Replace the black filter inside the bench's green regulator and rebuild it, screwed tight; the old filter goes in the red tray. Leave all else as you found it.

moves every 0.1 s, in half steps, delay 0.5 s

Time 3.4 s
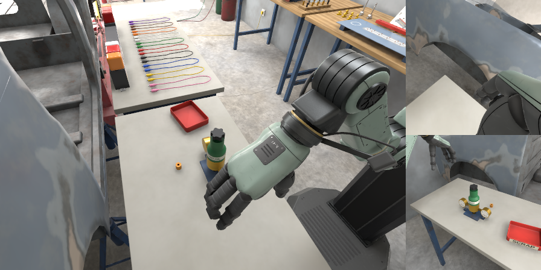C546 R524598299500600500409500459115t519487648i527625649m505626650r484626645e610598337

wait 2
Ri501500500m501500500r500488501
Ri502500500m502500500r500451492
Ri503500500m502500500r502430465
Rm502500500r503440438
Rr504472445
hold
Rr500500491
Ri500499500
R499500510500506500500t500504501i500494501m500496500
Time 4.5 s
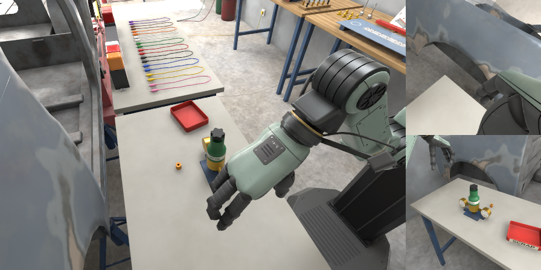C546 R524598299500600500409500459115t519487648i530625649m507626650r484563624e610598337

R498498524500514500500t500507501i500491501m500493500
R495498538500522500500t500510501i500489500m500490500
R493498552500530500500t500510500i500489500m500489500
R493498560500536500500t500510500i500490500m500489500
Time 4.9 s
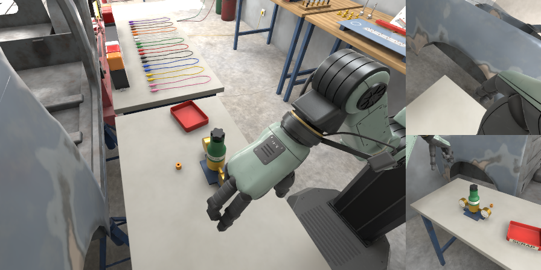C546 R524598299500600500409500459115t519487647i530625649m508626650r487548581e610598337

R492498562500536500500t500510500i500490500m500489500
R492498562502536500500t500511500i500489500m500489500
R492498562502536500500t500511500i500496500m500489500
R492498562500536500500t500504500i500496500m500495500
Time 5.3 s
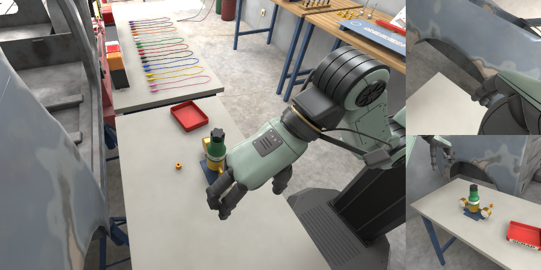C546 R523598305500600500404500471100t520496649i530613650m508617650r487548580e611599339

R492498562500538500500t500503500i500497500m500496500
R492498564502538498500t500499500i501500500m500499500
R492498562502536498500t500512499i500495500m500494499r500500498
R492496562502536500500t500501500i500499500m500499500r500500499
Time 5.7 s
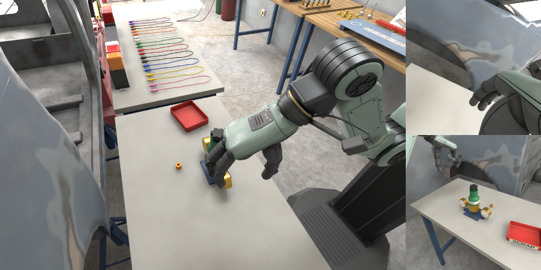C546 R521598319500600500400500499073t520509649i530600650m508603650r487548580e611600342

R492496562502536500500t500504500i500498500m500498500
R492498562502536500500t500497500i500501500m500502500r500500501
R490498561500536500500
R493498560500536500500
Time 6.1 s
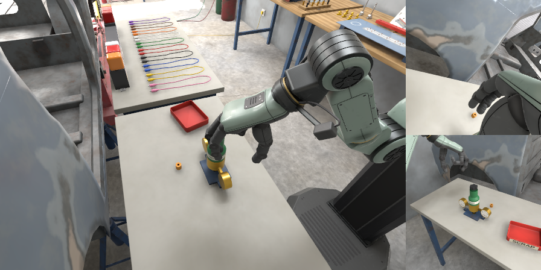C546 R519597333500600499404500527066t520513649i531598650m508598650r487548580e609599344

R493498558502534500500
R494498548502528500500
R495498534502520500500
R498498518502512500500
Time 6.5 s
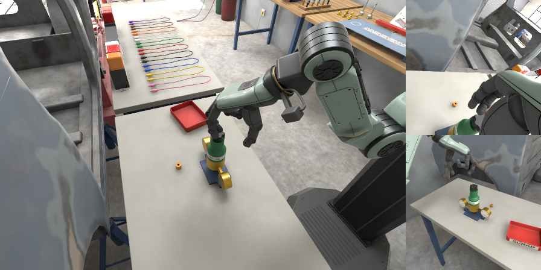C546 R518597347500600500415500553060t520517649i531596650m508596650r487548580e607598347

hold
R500500500
hold
hold
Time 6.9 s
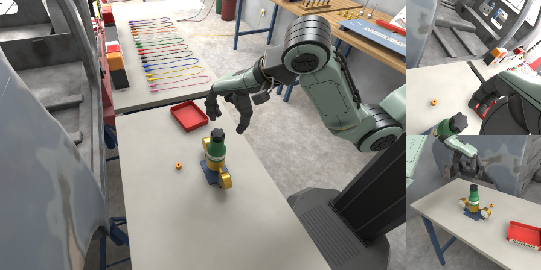C546 R516596358500600500430500571062t520516648i530596650m508597649r487548580e604596349

R490520501500506500500
R480538500500514500500
R478548500500518500500
R482552500500520500500
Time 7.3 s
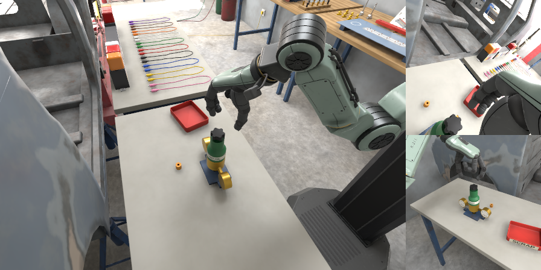C546 R516596360500600500432500574062t520516648i530596650m508597649r487548580e604596349

R492552501500520500500
R498548500500520500500t500502500i500498500m500499500
R500544500500518502500t500505500i500495500m500496500
R500540498500514502500
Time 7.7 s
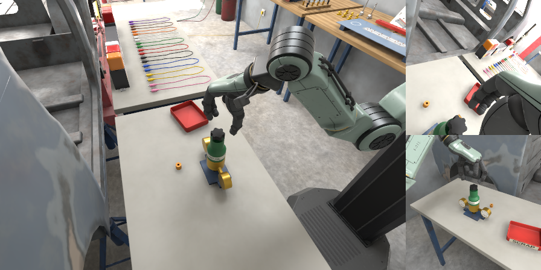C546 R513603360500600500439500579062t520516648i530596650m508597649r487548580e604596349

R500536498500508500500t500501500i500499500m500500501
R500530500500504500500t500510499i500495499m500496499r500500498
R502518500t499500500i500499500m500499500r499500500
Rt500504500i500497500m500497500r500500499
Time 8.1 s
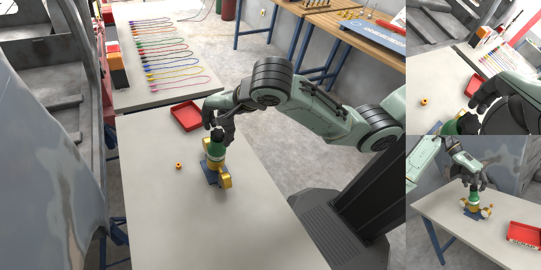C546 R511614360500600500452500588059t520517648i530594650m508596649r487548580e605596348

R500498500t500496501i500502501m500500501r500500501
Rt500500501i500499500m500499500
Rt500503500i500495500m500496500
Rt500505500i500494500m500495500
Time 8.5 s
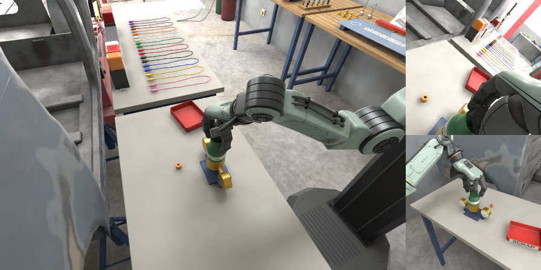C546 R511621360500600500456500590047t520524648i530589650m508592649r487548579e607598348

Rt500506500i500494500m500495500
Ri500494500m500495500
Rt500504500i500499500m500495500
Rt500501500m500495500
Rt500500499m500495500
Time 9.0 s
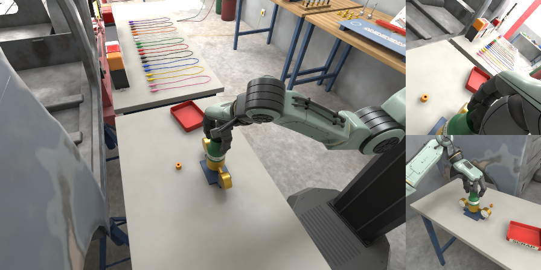C546 R511620360500600500455500590045t520524649i530587650m508589650r487548580e606598348

Rt500508498i500493499m500497499
Rt502524494i499486497m500491496r500500497
Rt503532490i498482495m500487494r500500496
Rt503531491i498484495
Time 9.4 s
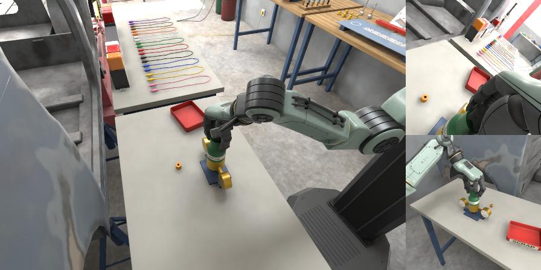C546 R511620360500600500456500590037t520528649i531584651m508583650r487548580e606598348

Rt503531490i498483495m500486495r500500496
hold
Rt504532490i497482495m499485495r500500497
R500500500500498500500t504533489m499485494r500501497
R500500500500490500500t504534488i497481494m499484494r500501497
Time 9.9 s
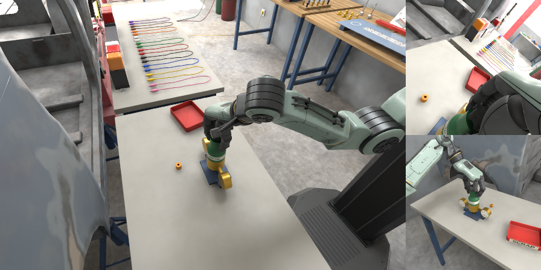C546 R511620360500600500455500590032t519531648i531582650m508582649r487548577e607598348

R500500500500480500500t504535488r500501497
R500500500500470500500i497480494r500501497
R498500500500458500500t503539485i497478493m500482493
R498500498500440500500t501541484i497477493r500501498
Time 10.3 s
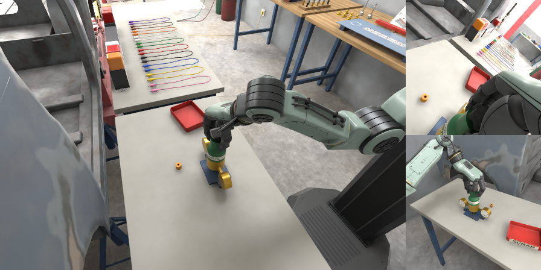C546 R511620360500600500456500590032t519531648i532582650m508582649r487548573e607598348

R498500498500424500500r500502499
R496500498500424502500t498525492i498486496m500490496r500501500
R498500498500438502500t499504499i499498499m500498499r500499501
R498498498498458502500t501500500i499501500m500500499
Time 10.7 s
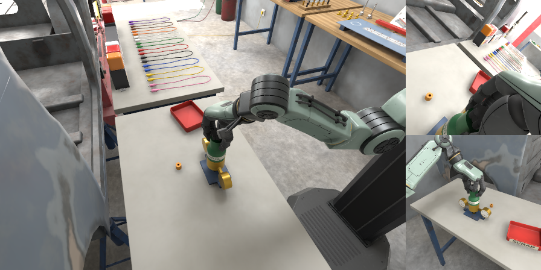C546 R512620360500600500440500580031t523531648i531582650m507580649r487550569e610601350

R498496498498478500500t502499500m501500500
R504494496t501500500i500501500
R519490494t501500500i500501500m500501500
R526490480t500497500i500504500m500502499
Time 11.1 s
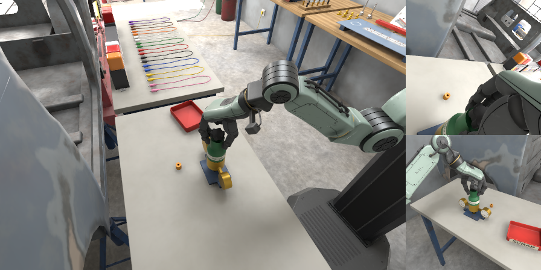C546 R512620360500600501408500540031t523531648i532582650m507580649r487551568e616605357

R516494453t498496500i500503499m500501498r500499504
R491496447t496496500i499500499m502496497r500499507
R454496480t496498500i499500500m502490497r500499507
R442498525t497499500i499499500m501491498r500499506
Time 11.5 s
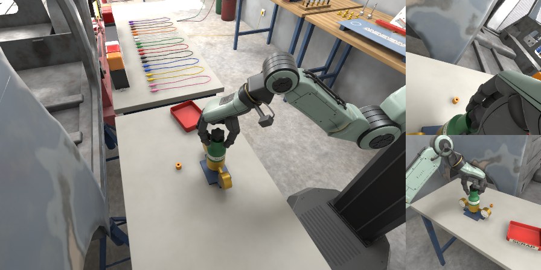C546 R511620360500600500404500526036t525528649i531584650m507583650r487550569e616605358

R477500550t498500500i500498500m500498500r500500504
R511500557m500500501r500500503
R516500562t494502500m500502501
R521500560t490507499
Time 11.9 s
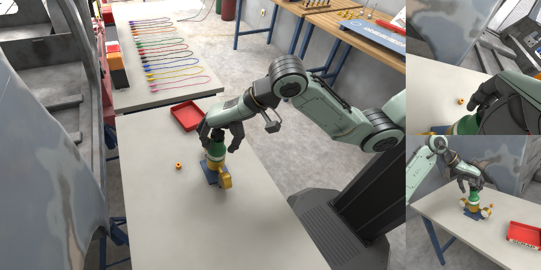C546 R511618352500600500403500526046t522525649i531589650m508591649r487549574e614604355

R549502535t491512498
R561504496
R528500454t501501500
R494498431t502498501
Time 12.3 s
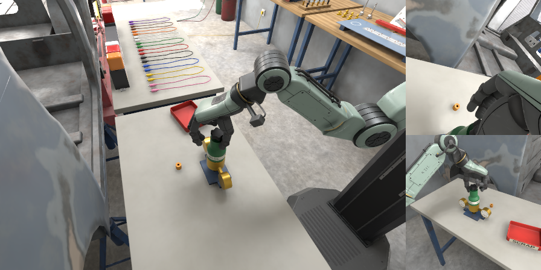C546 R508618361501600499403501526052t527516649i531588650m508587649r487548579e613603359

R485500416t503498501i501492499
R478502434i500487499
R452502478m501489498
R444498525i500499500m500491499
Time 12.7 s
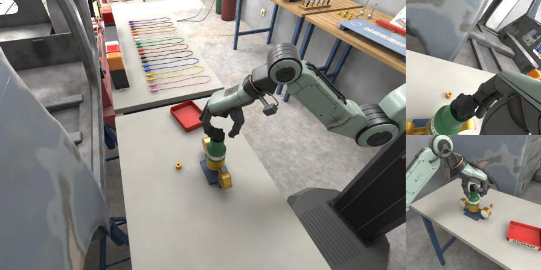C546 R517618366500600500404500527044t517527648i530591650m508588650r487548579e619607359

R477498550i500502500m500498500
R511502557m500501500
R514502562t495502499
R519498560t490507499m500501500
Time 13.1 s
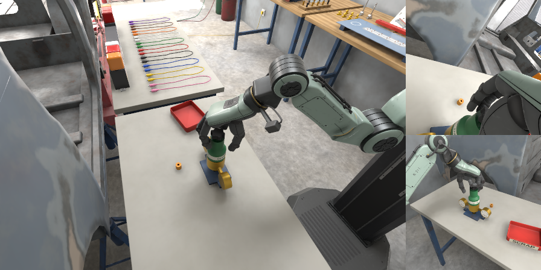C546 R511618352500600500404500526045t520524649i531586650m508591650r487548579e614604355

R549498533t491512498
R563502494t496508499
R528502454t501501500
R492500431t503498501
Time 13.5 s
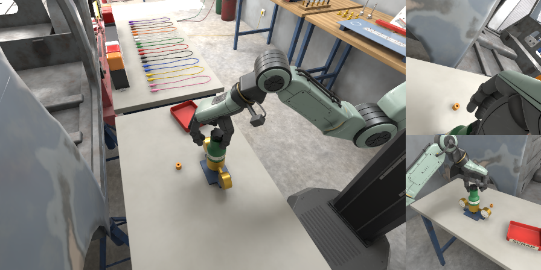C546 R508618361501600499404501526051t527517650i531587650m508587650r487548579e613603359

R483500416i501492500
R478502432i500487499
R452502476m501490499
R446498523i500499500m500491499
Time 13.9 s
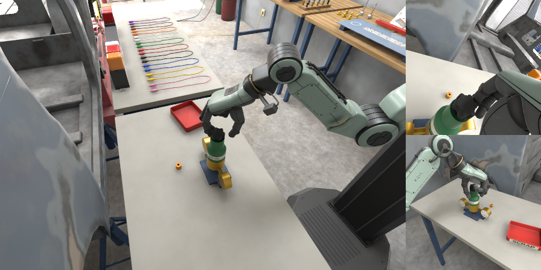C546 R517618366500600500404500527044t517527648i530592650m508588650r487548579e619607360

R477498550i500502501m500498500
R509500557m500501500
R512500561i500501500
R519498558t491507499
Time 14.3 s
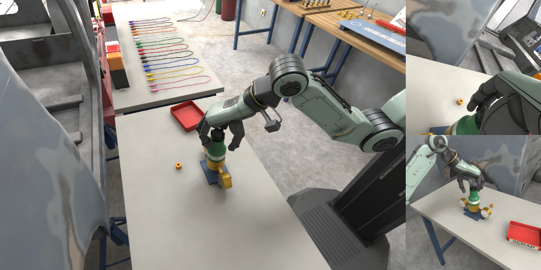C546 R511618352500600500404500527045t519524649i530586650m508590650r487548579e614604355

R549500533t492513499
R563502494t496508499
R528500454t500501500
R489502445t502498500
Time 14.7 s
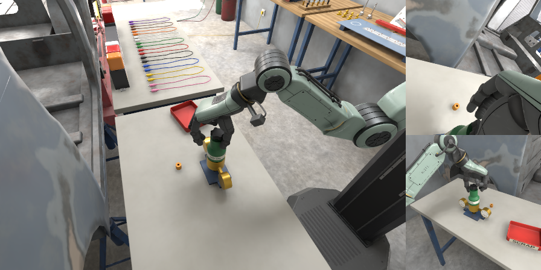C546 R508618361501600499404501526052t527516650i531588650m508587650r487548579e613603359

R469510461i501492499
R473516488i501488499
Ri500492499
R498500502i500499500
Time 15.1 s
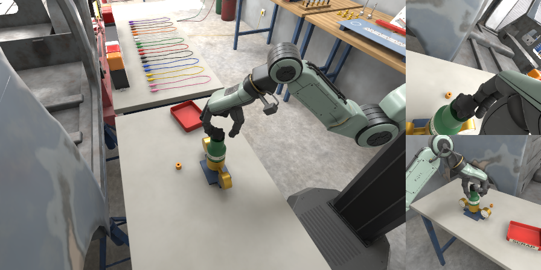C546 R517618366500600500404500527044t517527649i530592651m508588650r487548579e619607360

R500500502i500502500
hold
R504498498
R518488496
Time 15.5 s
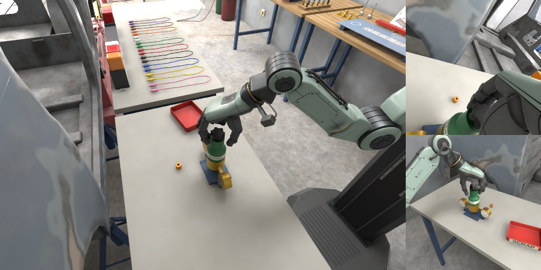C546 R511620360501600500404501527043t519525649i531586650m508588650r487548579e616605358

R524484482
R512490455
R489494449m500493498
R451496482i499496500m501488497
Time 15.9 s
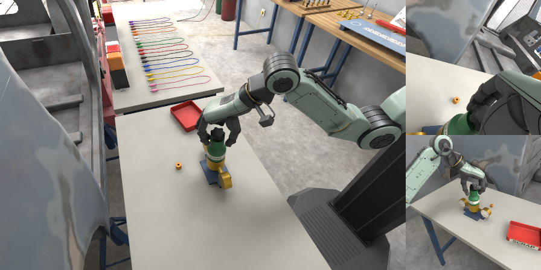C546 R512620360500600500404500527044t519525649i531587650m508588650r487548579e616605358

R440498523i500499500m500489497
R476500546m500497500
R511500555i500501500m500501501
R514500562m500503501
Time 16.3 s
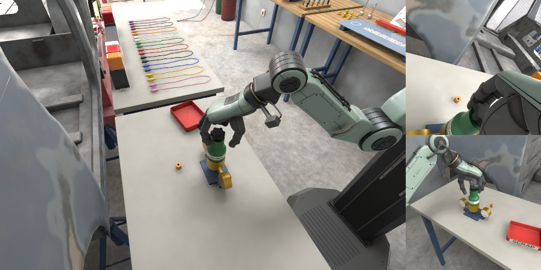C546 R514618357500600500404500527050t519525649i531590650m508598652r487548579e617606356

R517498558t491508499
R547498530t493512499
R563502494t497508499
R528500456t501501500
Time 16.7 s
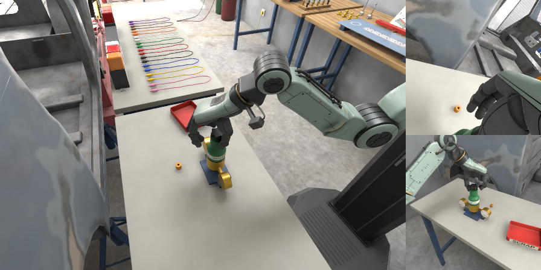C546 R506618357501600500404501526045t524521649i531587650m508585649r487548579e611602357

R492498433t502498500
R483500416i501493499
R476502432i501487499
R450502473i500492499m501490498
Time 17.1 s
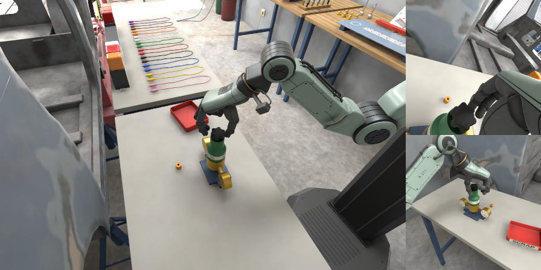C546 R515618367500600499404500527043t518526649i531588650m508588650r487548579e619607360

R444498521i500499500m500491498
R477496550m500498500
R509500559i500502500
R512500561m500502501
